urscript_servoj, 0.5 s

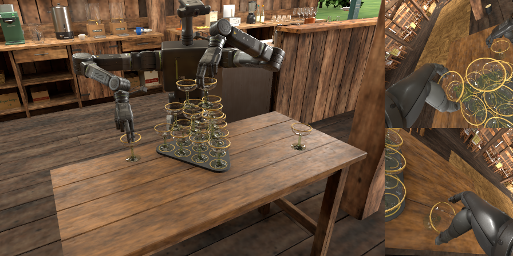R joints 113 74 -114 122 -118 53 -133, 467 -299 867, -1 -1 -100, 98 18 -1, 96, tips 15 -13 123, 23 103 125, 6 106 126, -10 40 66, -21 39 60. L joints 104 29 -63 103 79 -91 40, 484 37 1091, 0 1 -100, -84 54 0, 79, tips 15 -1 124, 24 -95 125, 6 -95 125, -11 -43 56, -22 -42 51. Torso joints 218. Base. Camera 1598 -119 1423, -90 8 -43, 9 100 -2
servoj([1.9688, 1.2948, -1.9954, 2.1251, -2.0517, 0.9205, -2.3131]) # right
rq_move(0) # right
set_thumb([0.015, -0.013, 0.123]) # right
set_index([0.023, 0.103, 0.125]) # right
set_middle([0.006, 0.106, 0.126]) # right
set_ring([-0.010, 0.040, 0.066]) # right
set_little([-0.021, 0.039, 0.060]) # right
servoj([1.8172, 0.4981, -1.0985, 1.7941, 1.3726, -1.5834, 0.6929]) # left
rq_move(46) # left
set_thumb([0.015, -0.001, 0.124]) # left
set_index([0.024, -0.095, 0.125]) # left
set_middle([0.006, -0.095, 0.125]) # left
set_ring([-0.011, -0.043, 0.056]) # left
set_little([-0.022, -0.042, 0.051]) # left
set_torso([0.218])
set_base([0.000, 0.000, 0.0000])

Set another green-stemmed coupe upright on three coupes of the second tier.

servoj([1.9059, 1.2881, -2.0104, 2.1168, -2.1303, 0.8618, -2.2650]) # right
set_index([0.024, 0.106, 0.124]) # right
set_middle([0.006, 0.107, 0.125]) # right
servoj([1.7709, 0.5243, -1.1130, 1.8564, 1.3237, -1.5474, 0.7131]) # left
rq_move(86) # left
set_thumb([0.016, -0.028, 0.123]) # left
set_index([0.022, -0.076, 0.126]) # left
set_middle([0.007, -0.084, 0.124]) # left
set_ring([-0.011, -0.044, 0.055]) # left
set_little([-0.021, -0.041, 0.052]) # left
set_base([0.000, 0.000, -0.0003])
